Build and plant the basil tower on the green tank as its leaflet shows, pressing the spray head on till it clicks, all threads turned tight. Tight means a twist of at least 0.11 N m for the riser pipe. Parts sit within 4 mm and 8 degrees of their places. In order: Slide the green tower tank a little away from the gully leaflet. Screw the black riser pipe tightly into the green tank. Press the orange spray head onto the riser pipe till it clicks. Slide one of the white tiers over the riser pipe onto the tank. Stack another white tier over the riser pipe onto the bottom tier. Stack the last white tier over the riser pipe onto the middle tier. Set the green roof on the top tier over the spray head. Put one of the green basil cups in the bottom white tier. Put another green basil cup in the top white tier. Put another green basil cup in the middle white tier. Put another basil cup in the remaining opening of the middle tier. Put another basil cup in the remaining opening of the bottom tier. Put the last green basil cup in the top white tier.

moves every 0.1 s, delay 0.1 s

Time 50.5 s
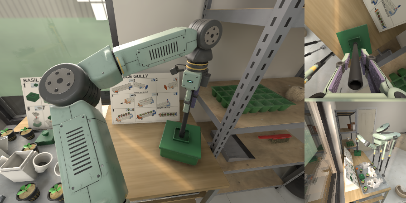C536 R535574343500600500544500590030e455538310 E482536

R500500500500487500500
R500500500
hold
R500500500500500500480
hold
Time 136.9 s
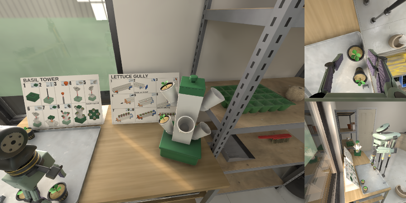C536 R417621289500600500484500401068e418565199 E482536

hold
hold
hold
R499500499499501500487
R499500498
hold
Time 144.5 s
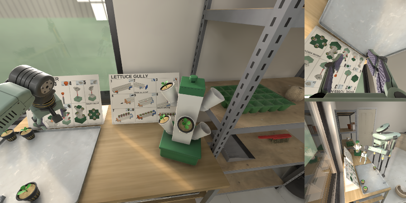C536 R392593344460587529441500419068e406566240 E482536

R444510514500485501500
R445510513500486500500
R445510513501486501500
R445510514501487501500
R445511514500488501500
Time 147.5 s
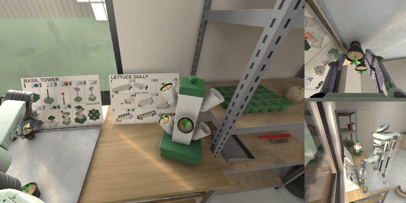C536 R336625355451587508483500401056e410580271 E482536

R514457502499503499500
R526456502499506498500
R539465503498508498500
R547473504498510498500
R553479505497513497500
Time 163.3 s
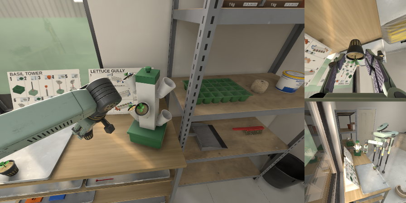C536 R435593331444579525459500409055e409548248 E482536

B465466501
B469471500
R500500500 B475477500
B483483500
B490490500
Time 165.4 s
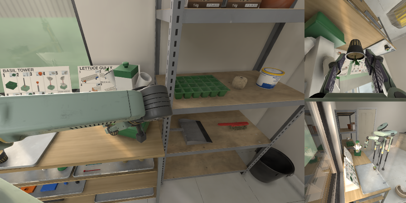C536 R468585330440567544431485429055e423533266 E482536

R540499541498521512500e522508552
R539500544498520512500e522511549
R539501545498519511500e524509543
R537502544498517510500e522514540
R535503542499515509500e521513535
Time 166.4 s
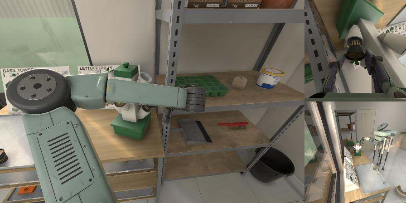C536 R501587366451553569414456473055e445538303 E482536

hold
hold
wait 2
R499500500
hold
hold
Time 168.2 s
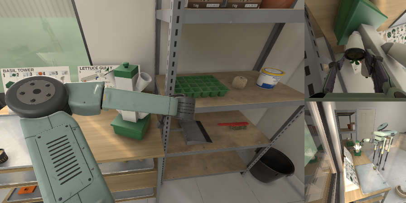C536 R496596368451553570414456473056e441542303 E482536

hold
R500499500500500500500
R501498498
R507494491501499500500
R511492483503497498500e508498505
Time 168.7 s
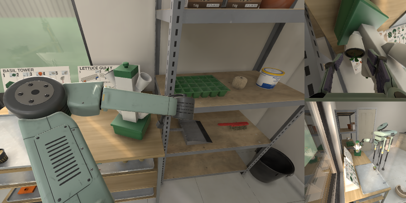C536 R496596368452553570414457473068e441542302 E482536

R506506475508493496500e508506510
R495524472512488494500e505515514
R480533475516485492500
R468531481519483490500
R456523484521481489500e488506493
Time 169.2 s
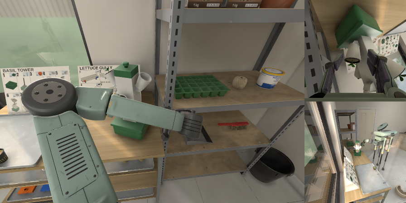C536 R496602357446546570416470455068e443546307 E482536

R451513486521480489500e488490485
R450504487521480489500e490482480
R451502486522480488500e491482480
R452500486522480488500e492484480
R454499487522480488500e492487481
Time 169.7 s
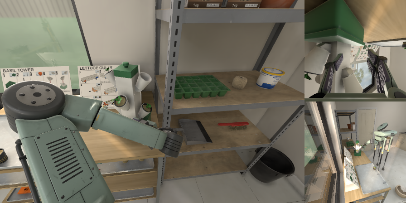C536 R471608349430532564435509425068e437543300 E482536

R455499488522479488500e490491481
R457499489521479488500e488495482
R457498490521480489500e485499480
R457498490522479489500e483501479
R459499491522480489500
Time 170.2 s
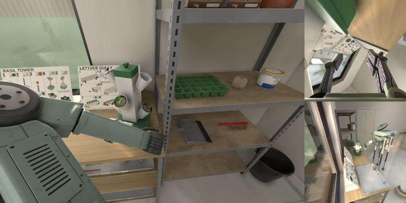C536 R448608343416526547470550419068e431539289 E482536

R459498492522480488500
R459499492522480488500
R458498492523480489500
R460499492522481489500
R459498493522480489500
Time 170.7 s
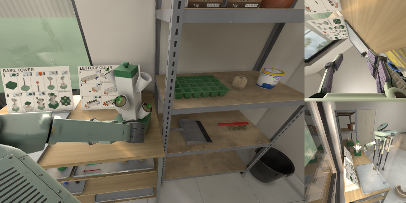C536 R427607339408530526510581442068e421544276 E482536

R460499493522480489500
R461499494521481489500
R459499493522481489500
R459499493522480489500
R458499493522480489500e491512473
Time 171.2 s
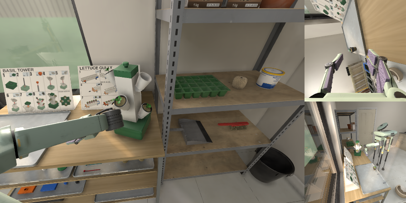C536 R406606335409542507541590485068e412551261 E482536

R458499493522480489500e494505474
R457498493522480489500e495506476
R458498493522481489500e494514477
R456499493523481489500
R456499493522481489500
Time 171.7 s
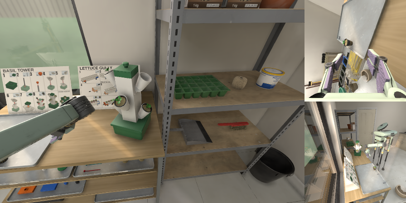C536 R384606331420559495554576537068e409557248 E482536

R454498493522480489500
R454499494522481489500
R450499493522481489500
R448498493522481489500
R447497492521481490500
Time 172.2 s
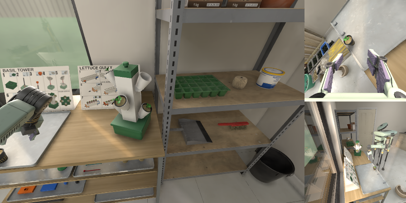C536 R361605328435576496545542579068e406567240 E482536

R448498493520482491500
R449501493518484492500
R455506495515487493500
R467515496511491495500
R479521499506496498500
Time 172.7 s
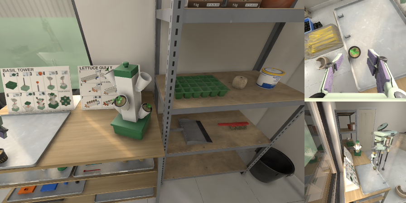C536 R334606324449586506521506598068e405574242 E482536

R491516500502499500500
hold
hold
hold
hold
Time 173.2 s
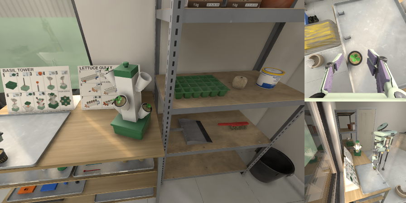C536 R329611323451587508517500599068e405577243 E482536

R501516500
R501531499
R501537499
R500529500
R501515501
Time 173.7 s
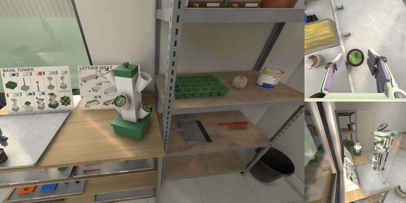C536 R329621323451587508517500599068e405582241 E482536

R501506500
hold
R500500500
R500500500500500500487
hold
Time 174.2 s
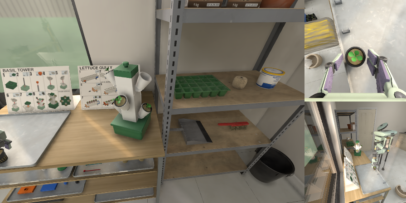C536 R329625323451587508517500599068e405585241 E482536

hold
hold
R500497500
R500483500
R503467501
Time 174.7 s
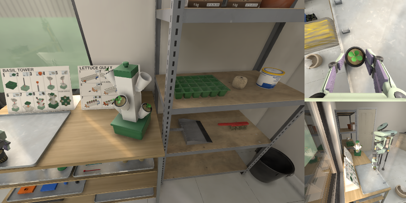C536 R329625323451587508517500599056e405584240 E482536

R513455502500503501500
R524453503499507501500
R537459504497511502500e501484488
R545469505496513502500
R551474507496515502500
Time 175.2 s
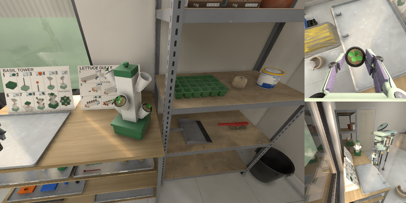C536 R338605324450586511526502597056e405575238 E482536

R551475506496516502500
R552475506496518502500
R551476506495519503500
R552476507495520503500
R552476507495520503500
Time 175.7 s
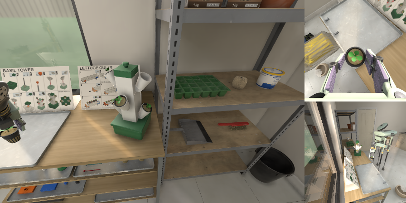C536 R365592327450584520553511584056e407569230 E482536

R553476506495521502500
R553475507495522503500
R552476507495522503500
R552476507494522503500
R553475507494523503500
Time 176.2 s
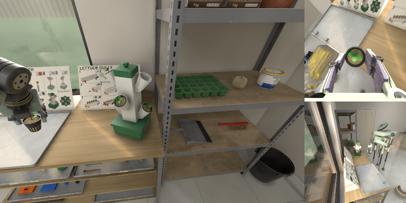C536 R391579331454583531578521558056e408562229 E482536

R553475507494524503500e501489512
R553476506494524503500
R553476507494524503500
R553476507495524504500
R554475507495524504500
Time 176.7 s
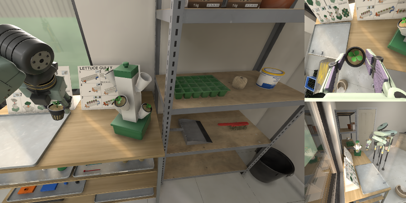C536 R418567334463585539593531520056e410554235 E482536

R554477506494523503500
R555479507494524503500
R554482507495523503500
R555484506495523503500
R556487506495522503500
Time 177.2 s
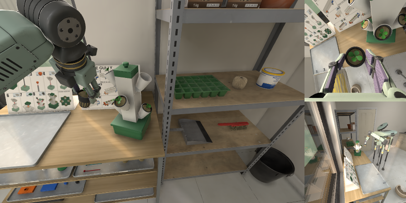C536 R446555337475586544590537477056e413545247 E482536

R557489506495522503500e513486535
R557493506495521503500e515487536
R558496507495520503500e517486536
R558497509496519503500e521485537
R557496513496519503500
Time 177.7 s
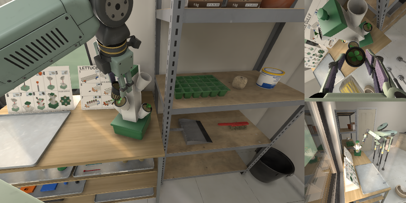C536 R475550341487589543572538443056e421537264 E482536

R551493522496518502500
R542489532496517502500e530494547
R528484542497515502500e529503550
R516483547497514502500e528504542
R505489542498511501500
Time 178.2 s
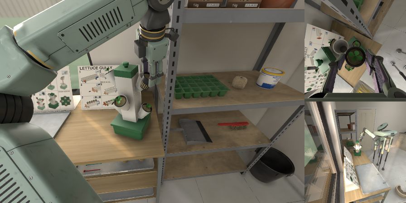C536 R499546354495592539549536421056e435532287 E482536

R499497532500507501500
R497500518
hold
hold
R499500500
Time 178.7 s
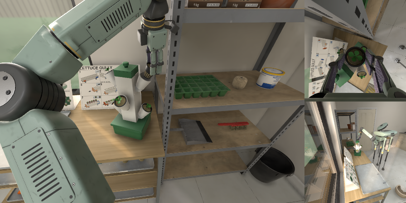C536 R500543367498593537539535415056e442532296 E482536

R498502501
R491510502
R485519503500500499500
R484522503
R487520503
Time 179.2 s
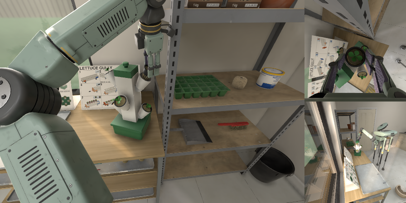C536 R497547368498593538539535415056e439535295 E482536

R494511502
hold
R500500500
hold
R500500500500500500512
hold
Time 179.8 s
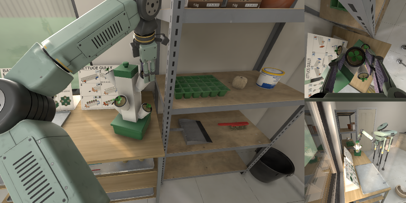C536 R494552369499593538539535415056e435539294 E482536

hold
hold
hold
hold
R501498499
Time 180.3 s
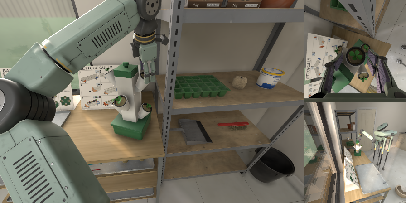C536 R494552369499593538539535415068e435539294 E482536

R507489495
R516480490
R524481477
R528489466
R529496459
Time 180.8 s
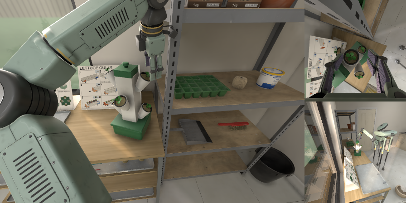C536 R501546362499593538539535415068e438534293 E482536

R527499459
R523501465
R518501473e503496499
R510500486
hold
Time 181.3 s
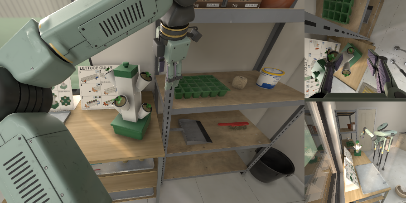C536 R513545345498592538539536415068e440530290 E482536

hold
hold
hold
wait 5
R500500499
hold
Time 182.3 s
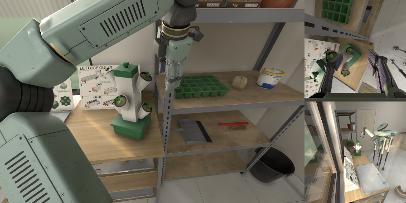C536 R513545345499593538539535415068e440530291 E482536

hold
hold
hold
hold
hold
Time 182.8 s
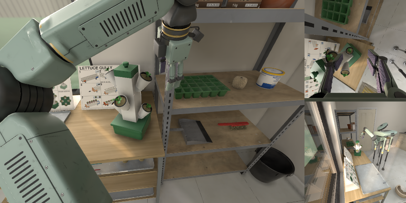C536 R513545345499593538539535415068e440530291 E482536

done
